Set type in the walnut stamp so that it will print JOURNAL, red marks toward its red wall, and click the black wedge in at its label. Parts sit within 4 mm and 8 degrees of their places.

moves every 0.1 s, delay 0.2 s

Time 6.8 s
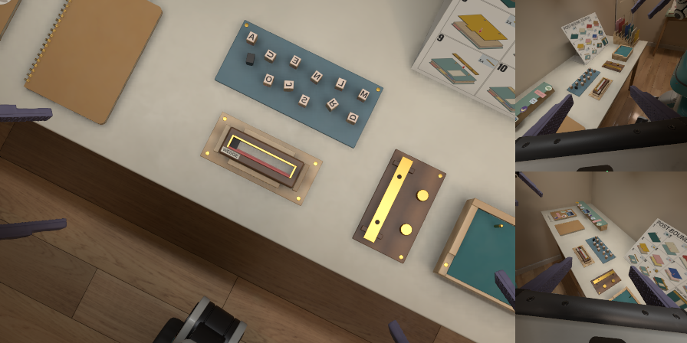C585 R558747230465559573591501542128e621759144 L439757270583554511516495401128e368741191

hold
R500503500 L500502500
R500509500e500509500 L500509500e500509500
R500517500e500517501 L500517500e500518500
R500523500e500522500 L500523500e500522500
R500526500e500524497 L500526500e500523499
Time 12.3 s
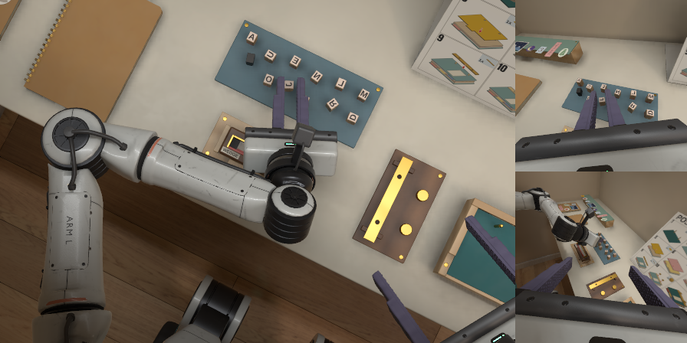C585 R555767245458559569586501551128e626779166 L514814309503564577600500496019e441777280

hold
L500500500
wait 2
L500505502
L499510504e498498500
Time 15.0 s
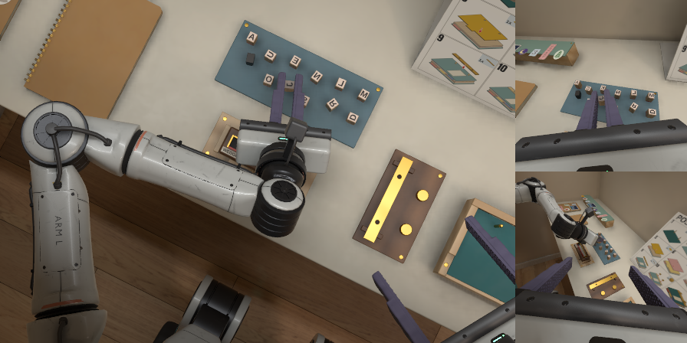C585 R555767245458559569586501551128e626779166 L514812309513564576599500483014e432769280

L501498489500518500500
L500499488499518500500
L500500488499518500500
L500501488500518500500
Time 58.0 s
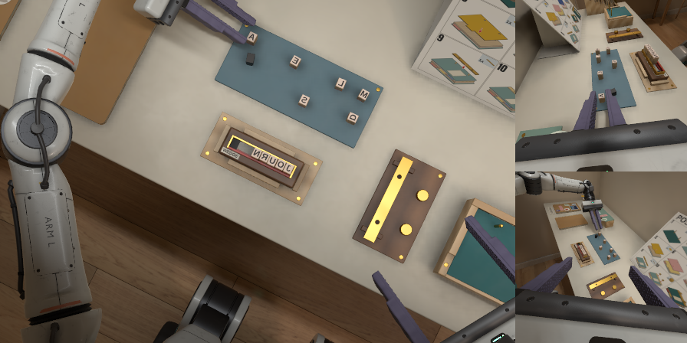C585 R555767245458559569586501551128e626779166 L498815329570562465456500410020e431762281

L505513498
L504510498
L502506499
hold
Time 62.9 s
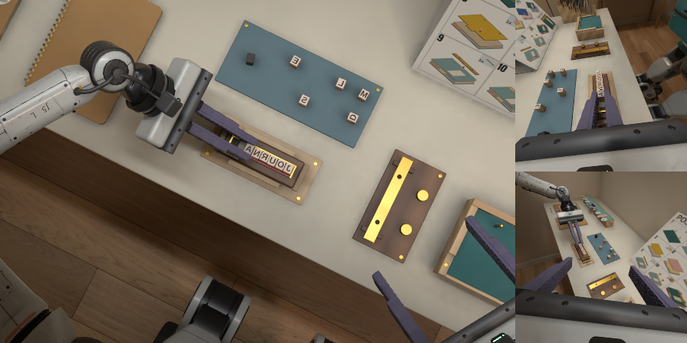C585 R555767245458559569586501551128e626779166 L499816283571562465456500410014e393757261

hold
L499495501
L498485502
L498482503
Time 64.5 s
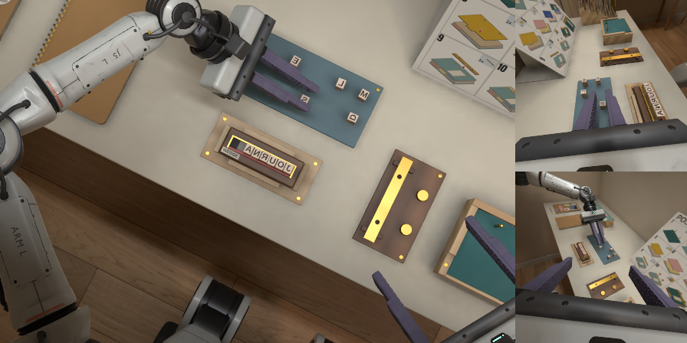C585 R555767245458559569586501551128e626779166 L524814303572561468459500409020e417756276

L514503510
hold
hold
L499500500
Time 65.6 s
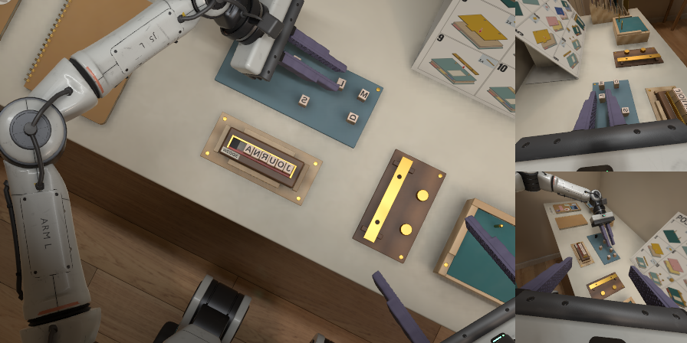C585 R555767245458559569586501551128e626779166 L533815310573561469461500408020e430759280

L503507499e503500500
L504511498e504503501
L504514498
L504510498
L503505499
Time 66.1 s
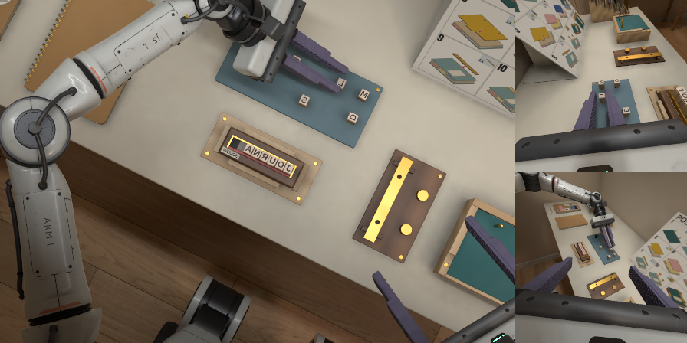C585 R555767245458559569586501551128e626779166 L534819310573561469461500408020e432760281

L501502499
L500501500
hold
L500500500500500500491
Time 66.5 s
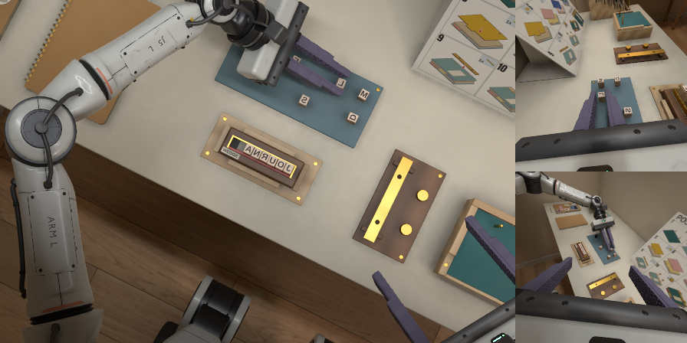C585 R555767245458559569586501551128e626779166 L535821309573561469461500408020e433760281

hold
L500500500
hold
hold
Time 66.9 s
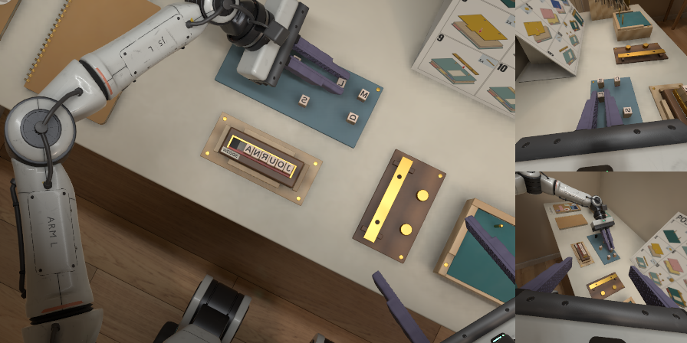C585 R555767245458559569586501551128e626779166 L535821310573561469461500408014e433761281

L500500500500500500497
L500500500500500500497
L500500500500500500497
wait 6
L501500500
hold
hold
hold
L498487499
L496475498
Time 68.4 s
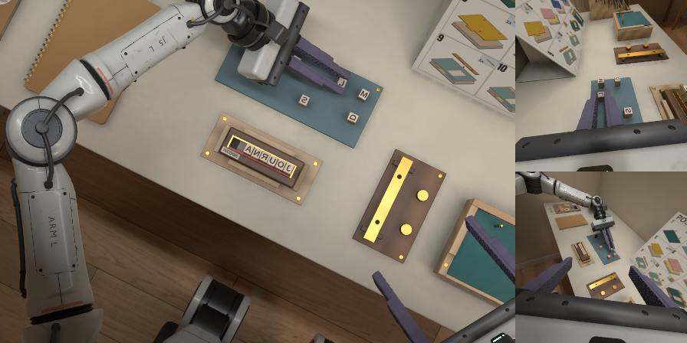C585 R555767245458559569586501551128e626779166 L535821310573561469461500408014e433761281

L493476496
L488486494500501500500
L478492490
L469495484500502500500
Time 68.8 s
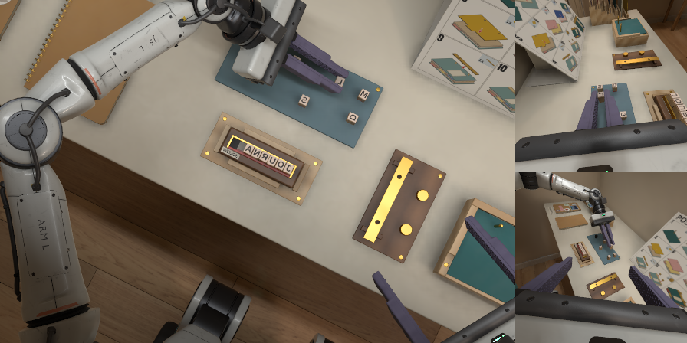C585 R555767245458559569586501551128e626779166 L533813308573562470461500408014e430757280

L461498480
L457500479499503500500e460498483
L455500478499503500500e462496481
L456500477e463499479
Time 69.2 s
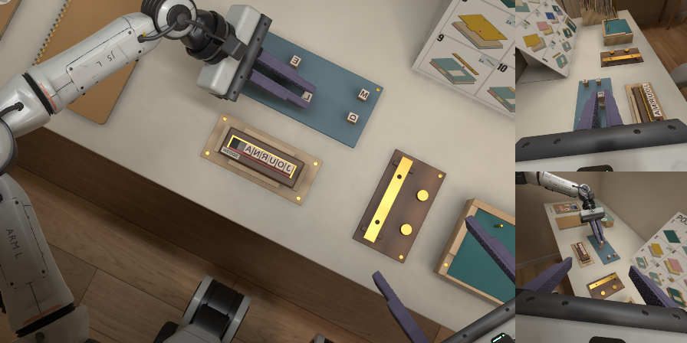C585 R555767245458559569586501551128e626779166 L516811300572561468459501409014e411755274

L460501477500502500500
L466502477500503500500
L477503478
L488503481
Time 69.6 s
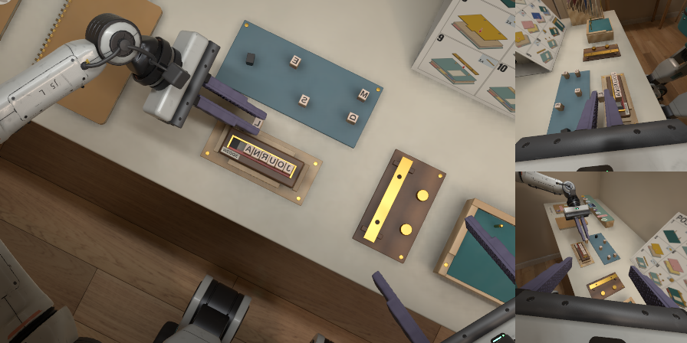C585 R555767245458559569586501551128e626779166 L500812291572561467457501410014e399755266

L495502489499500501500
hold
hold
L500500500
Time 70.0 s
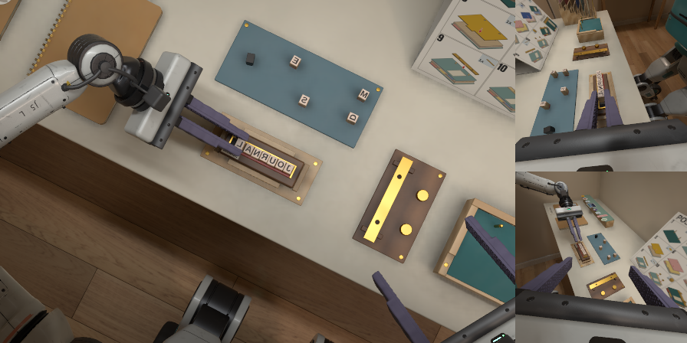C585 R555767245458559569586501551128e626779166 L495812284571562465456500410014e392756260

hold
L501502499
L501504499
L500505499
L500504500
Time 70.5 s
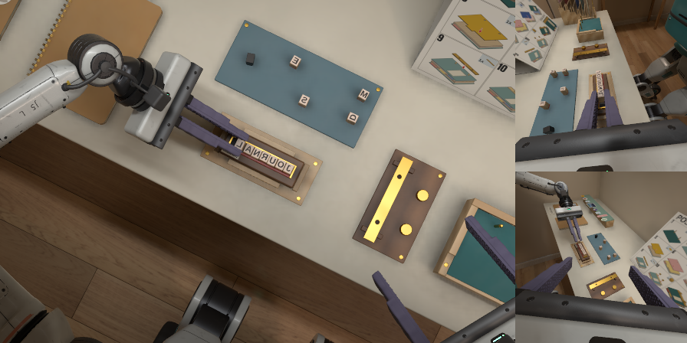C585 R555767245458559569586501551128e626779166 L496813284571562465456500410014e392757260

L501502501
L501502501
L500503501
L500504500
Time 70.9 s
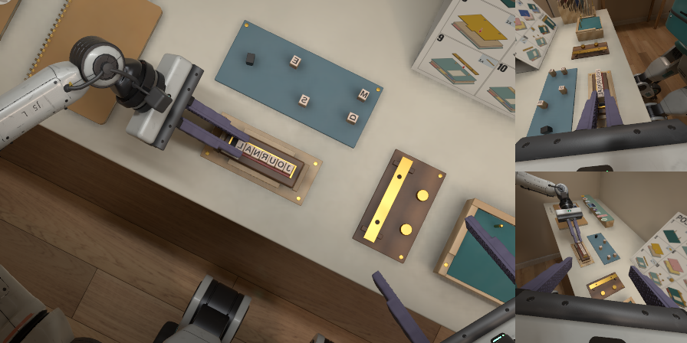C585 R555767245458559569586501551128e626779166 L496815284571562465456500410014e392757260

L500504500
L500503500
L500502500
hold
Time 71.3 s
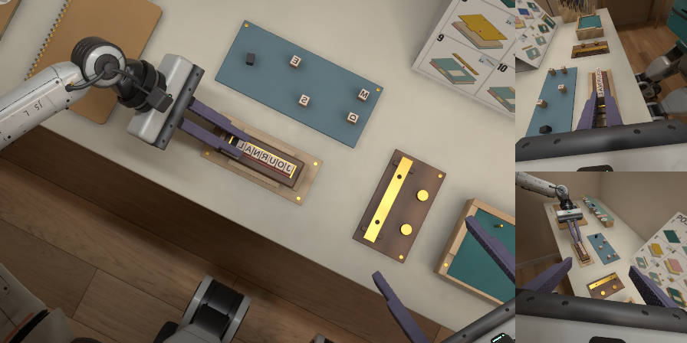C585 R555767245458559569586501551128e626779166 L496816284571562465456500410014e392757260

hold
L500501500500500500510
L500501500500500500506
hold
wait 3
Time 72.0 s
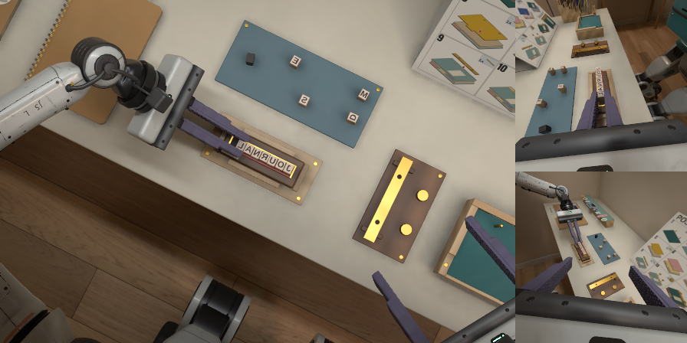C585 R555767245458559569586501551128e626779166 L496817284571561465456500410024e392757260

L499494501
L497484502
L497482504
L498487506500499500500
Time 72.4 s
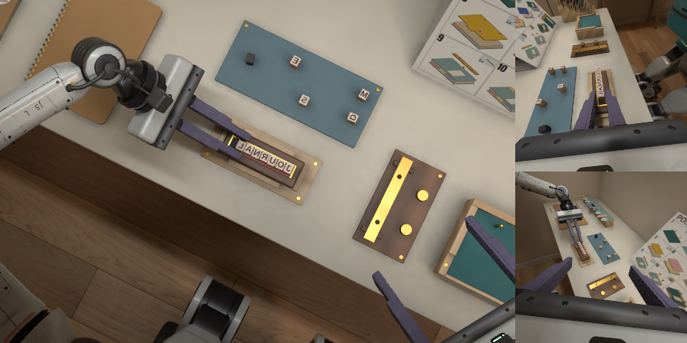C585 R555767245458559569586501551128e626779166 L495815284571561465456500410020e392757260

L499493511500498500500
L500497518500496499500
L502502527500494499500
L503506536499493499500e513498511
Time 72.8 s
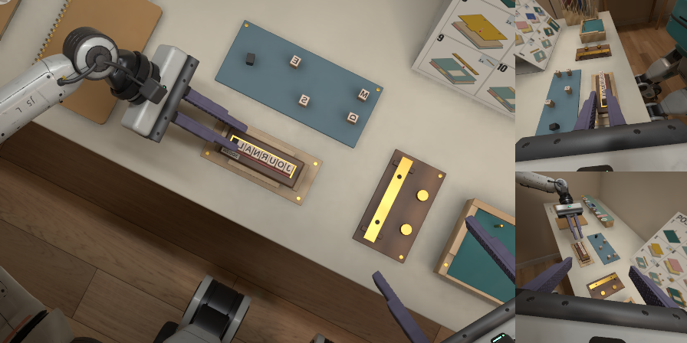C585 R555767245458559569586501551128e626779166 L494810288572561467458500409020e392756260

L504508541499492499500
L504508543500491499500
L504509543500490499500
L504509543501490499500
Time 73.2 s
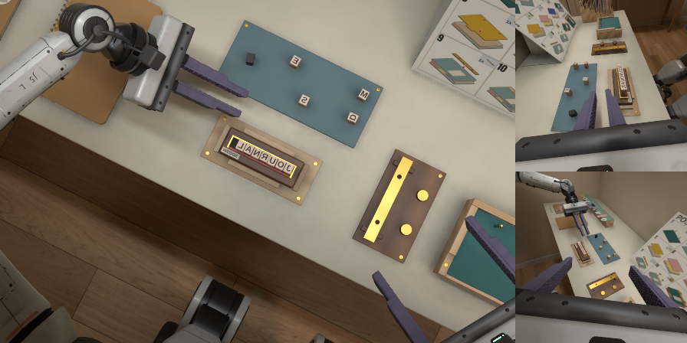C585 R555767245458559569586501551128e626779166 L496812304576560474468499405020e398756266

L503507533501493499500
L501503516
hold
L500500500500499500500
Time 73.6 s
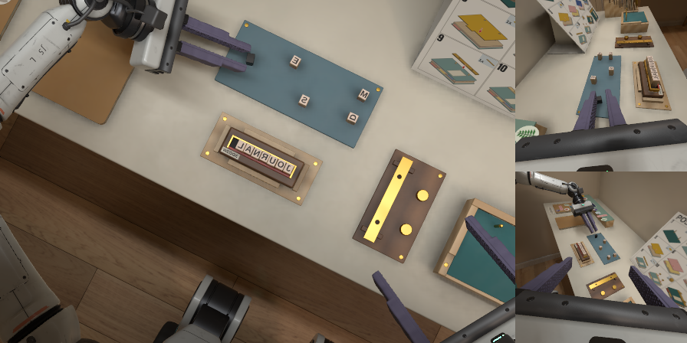C585 R555767245458559569586501551128e626779166 L497815320579559483479500402020e404758270

hold
L500502500
L502505500
L504509499
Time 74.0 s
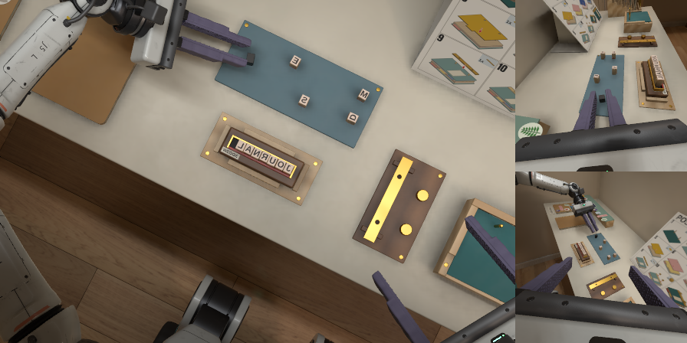C585 R555767245458559569586501551128e626779166 L497815320579559484480500402020e404758269

L505513499
L505512499
L503508499
L501504499
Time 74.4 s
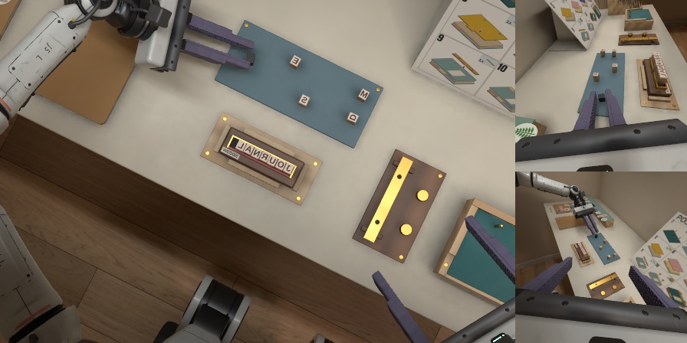C585 R555767245458559569586501551128e626779166 L498820320579559484480500402020e405760270

hold
hold
L500500500500500500491
hold
hold
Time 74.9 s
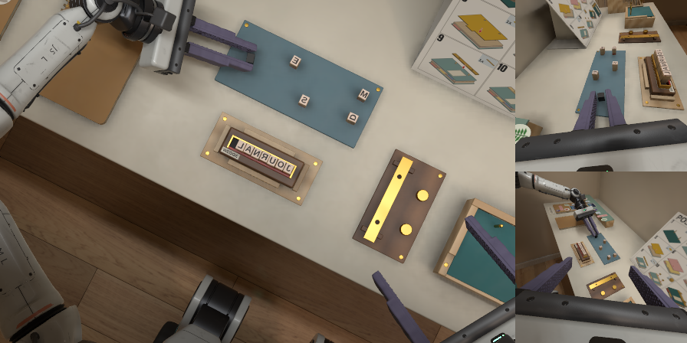C585 R555767245458559569586501551128e626779166 L499821319579559484480500402020e405761270

hold
hold
L500500500500500500497
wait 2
L500486498e497492499
L500474495500501500500e495487496
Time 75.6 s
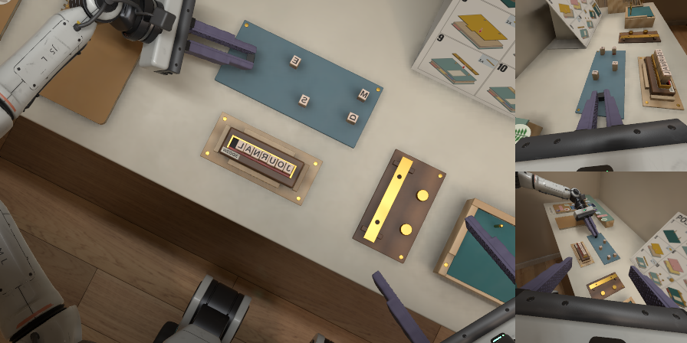C585 R555767245458559569586501551128e626779166 L499821319579559484480500402014e405761270

L499476490500503500500
L497487484500505500500
L495493471500508500500
L494496458500511500500
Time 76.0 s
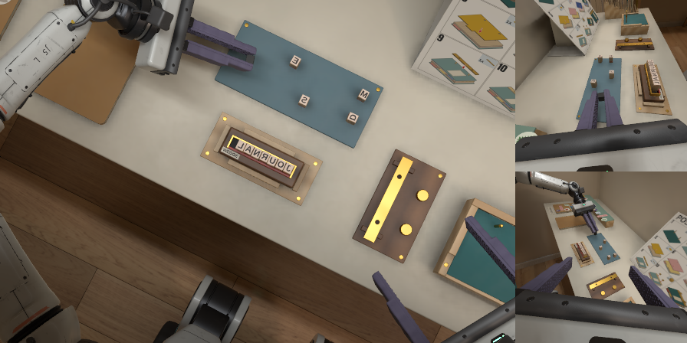C585 R555767245458559569586501551128e626779165 L499813315579559481476500403014e403757269

L493498451500512500500
L491500450500512500500
L489503456499509500500
L489505465499505500500
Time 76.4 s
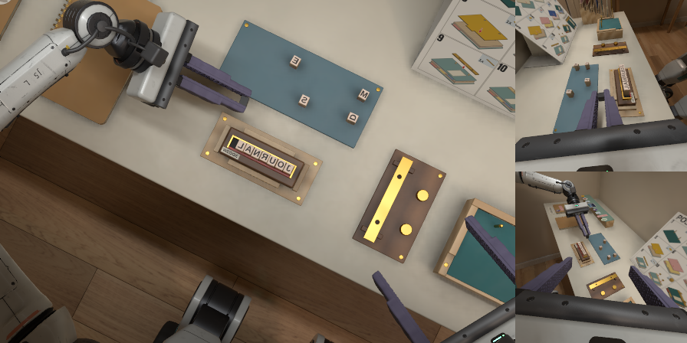C585 R555767245458559569586501551128e626779166 L496812295574559468460501408014e395757263

L493503481
L497500494500501500500
hold
hold
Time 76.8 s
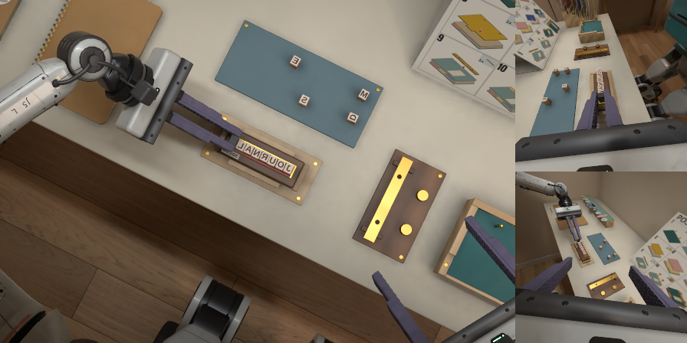C585 R555767245458559569586501551128e626779166 L493813286573559465457500410014e390758258

L501502500500500500493
L501504500500500500493
L501504499500500500493
L500503500
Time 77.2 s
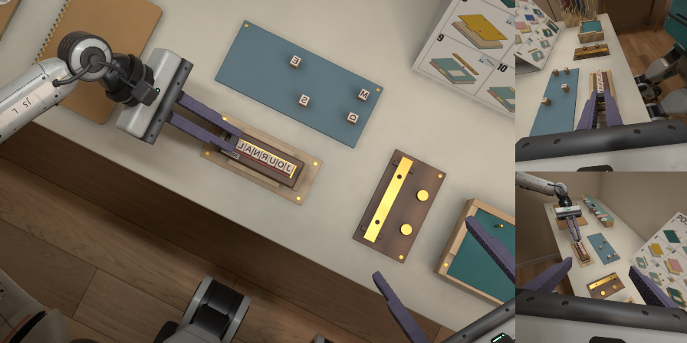C585 R555767245458559569586501551128e626779166 L493814285573559465456500410014e391758259

L500502500
L500502501
L500502500
hold
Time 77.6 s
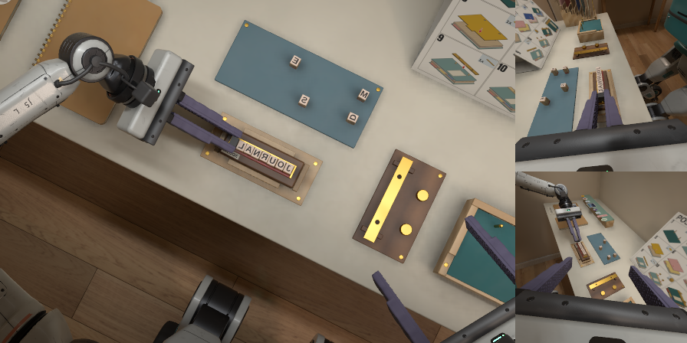C585 R555767245458559569586501551128e626779166 L493815286573559465456500410014e391758259

L500501500
hold
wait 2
L500502500
L500504500
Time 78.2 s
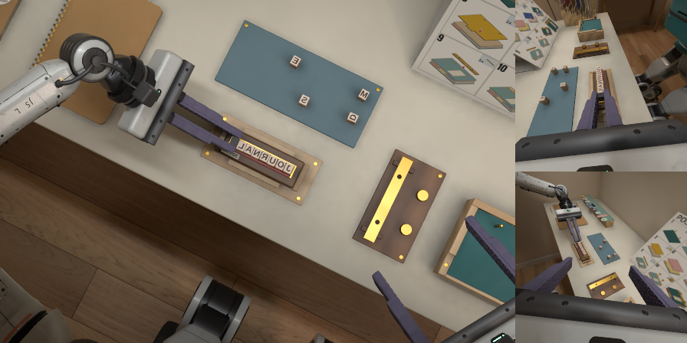C585 R555767245458559569586501551128e626779166 L493815285573559465456500410014e391758259

L500506500
L500508500
L500510500
L500512500
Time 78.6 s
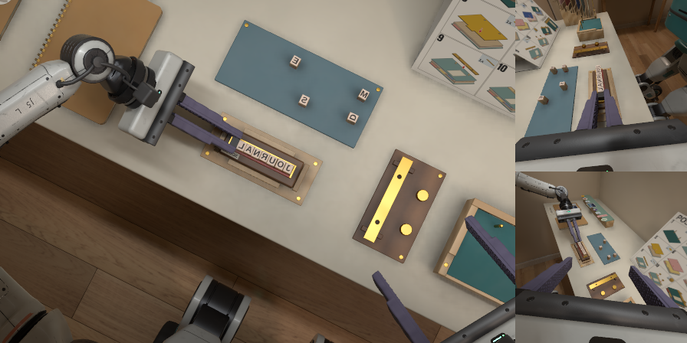C585 R555767245458559569586501551128e626779166 L493816285573558465456501410014e391759259

L500512500
hold
hold
Re501500500 L500508500e502497502
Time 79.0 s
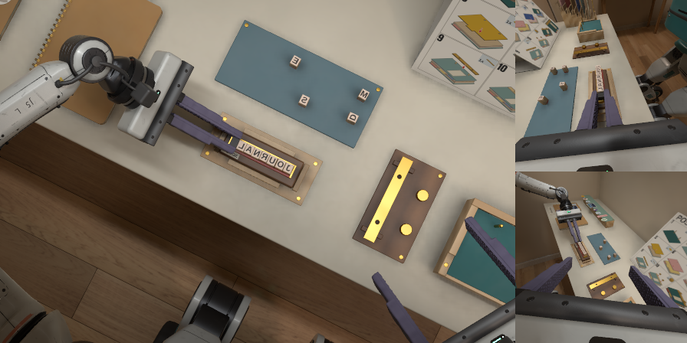C585 R555767245458559569586501551128e626779165 L493816285574557464456501410014e391759259

L500504500
L500501500
L500500500501500501510
L500499500500500501507
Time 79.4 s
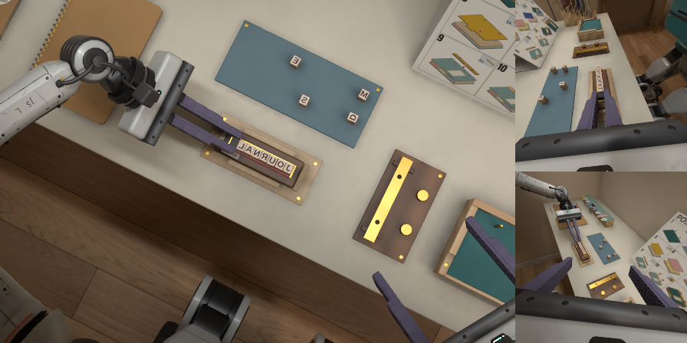C585 R555767245458559569586501551128e626779166 L493816285573558465456500410014e391758259

hold
hold
hold
hold
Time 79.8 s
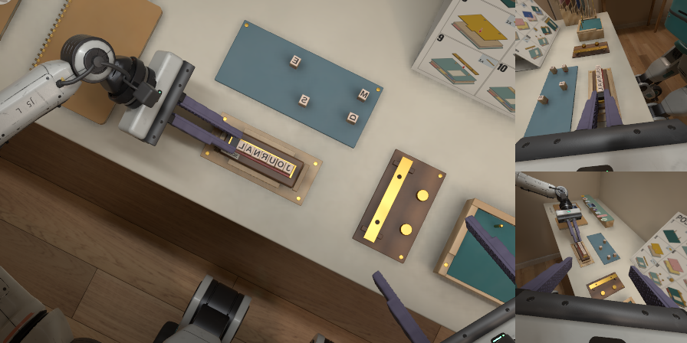C585 R555767245458559569586501551128e626779166 L493816285573559465456500410021e391758259

L500498501
L496488503
L490476505500500500520
L485470507
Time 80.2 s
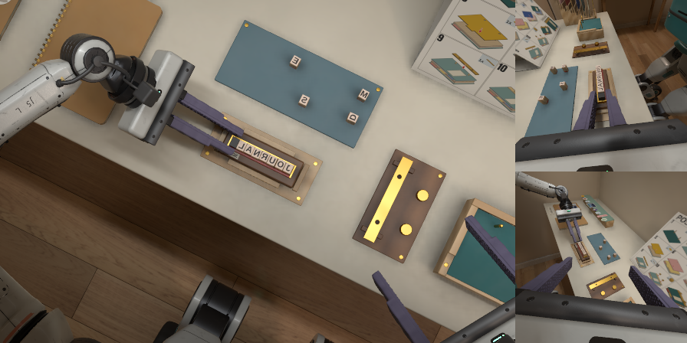C585 R555767245458559569586501551128e626779166 L493815286573559464456500410021e391758259

L482470509500500500540
L479471511500500500540
L477471511500500500540
L477471512500500500540
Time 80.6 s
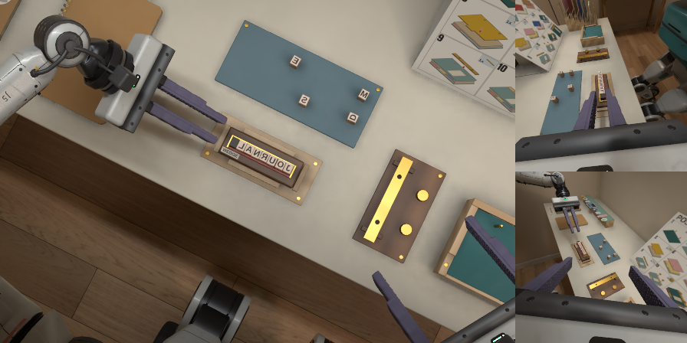C585 R555767245458559569586501551128e626779166 L485801290573559465456500410040e388756255

L479473511500501500540
L487483506
L496495502
hold
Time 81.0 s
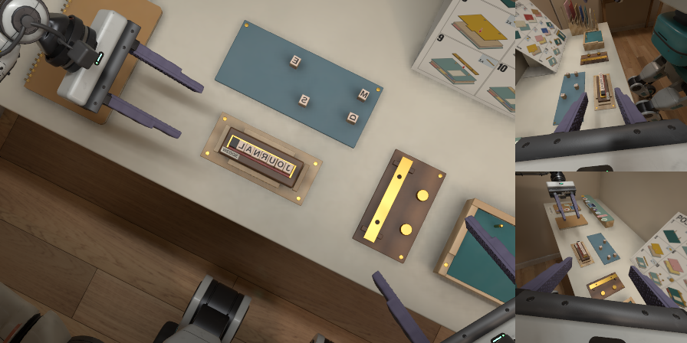C585 R555767245458559569586501551128e626779166 L476790294573559465456500410082e387755254

hold
L500500500
hold
hold
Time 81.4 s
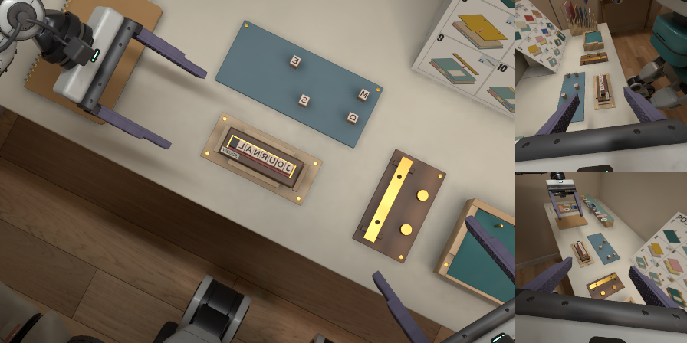C585 R555767245458559569586501551128e626779166 L476790294572559464456500410100e387755254

hold
hold
hold
hold
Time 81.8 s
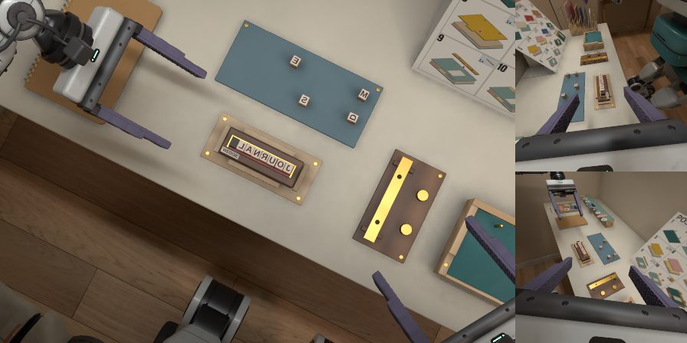C585 R555767245458559569586501551128e626779166 L476790294572559464456500410100e387755254

hold
hold
hold
hold
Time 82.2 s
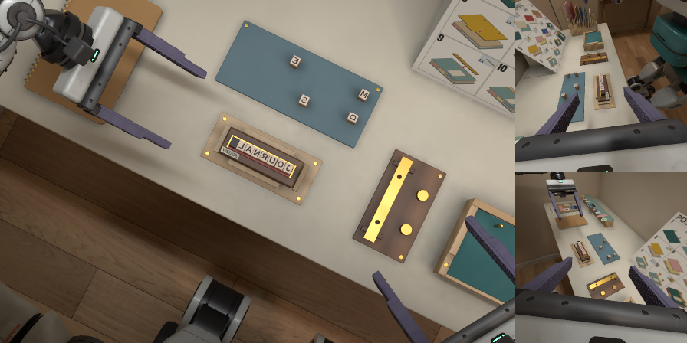C585 R555767245458559569586501551128e626779166 L476790294572559464456500410100e387755254

done
